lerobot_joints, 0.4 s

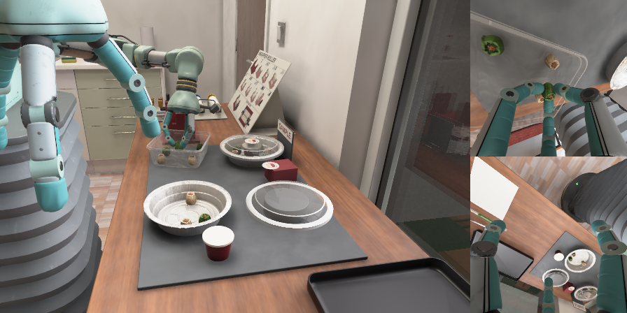R joints 123 79 -85 134 -116 145 94, 270 -360 314, 0 0 -100, 0 100 0, 142, tips 0 -82 147, 71 41 147, -71 41 147. L joints 68 53 -75 101 -112 102 -51, 433 232 72, -22 -34 -92, 46 -86 21, 19, tips 0 17 146, 15 -8 146, -15 -8 146. Torso joints 405. Base. Camera 331 -656 425, 27 87 -41, 96 -29 2
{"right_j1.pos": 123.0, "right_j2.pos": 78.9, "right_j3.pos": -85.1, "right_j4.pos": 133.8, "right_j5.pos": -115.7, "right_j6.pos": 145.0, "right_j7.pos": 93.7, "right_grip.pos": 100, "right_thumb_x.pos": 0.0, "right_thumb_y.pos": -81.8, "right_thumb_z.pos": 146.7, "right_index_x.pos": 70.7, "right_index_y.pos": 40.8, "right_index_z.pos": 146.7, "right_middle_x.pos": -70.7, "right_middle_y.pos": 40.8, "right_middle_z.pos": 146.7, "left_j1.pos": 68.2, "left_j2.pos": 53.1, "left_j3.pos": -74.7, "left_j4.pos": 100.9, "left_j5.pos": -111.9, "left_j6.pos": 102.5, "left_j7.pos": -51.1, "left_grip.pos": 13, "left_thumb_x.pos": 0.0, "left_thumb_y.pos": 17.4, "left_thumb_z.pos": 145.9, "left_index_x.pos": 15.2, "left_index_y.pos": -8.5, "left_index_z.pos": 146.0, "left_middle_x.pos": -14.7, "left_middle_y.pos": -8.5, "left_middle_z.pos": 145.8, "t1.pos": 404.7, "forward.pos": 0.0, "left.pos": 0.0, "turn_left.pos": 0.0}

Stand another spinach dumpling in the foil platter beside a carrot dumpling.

{"right_j1.pos": 123.0, "right_j2.pos": 78.9, "right_j3.pos": -85.1, "right_j4.pos": 133.8, "right_j5.pos": -115.7, "right_j6.pos": 144.9, "right_j7.pos": 93.6, "right_grip.pos": 100, "right_thumb_x.pos": 0.0, "right_thumb_y.pos": -81.8, "right_thumb_z.pos": 146.7, "right_index_x.pos": 70.7, "right_index_y.pos": 40.8, "right_index_z.pos": 146.8, "right_middle_x.pos": -70.7, "right_middle_y.pos": 40.8, "right_middle_z.pos": 146.8, "left_j1.pos": 74.9, "left_j2.pos": 48.7, "left_j3.pos": -73.9, "left_j4.pos": 104.9, "left_j5.pos": -110.9, "left_j6.pos": 108.6, "left_j7.pos": -46.7, "left_grip.pos": 2, "left_thumb_x.pos": 0.0, "left_thumb_y.pos": 15.4, "left_thumb_z.pos": 145.2, "left_index_x.pos": 11.2, "left_index_y.pos": -6.5, "left_index_z.pos": 145.0, "left_middle_x.pos": -11.7, "left_middle_y.pos": -6.5, "left_middle_z.pos": 144.8, "t1.pos": 404.7, "forward.pos": -0.1, "left.pos": 0.0, "turn_left.pos": 0.0}
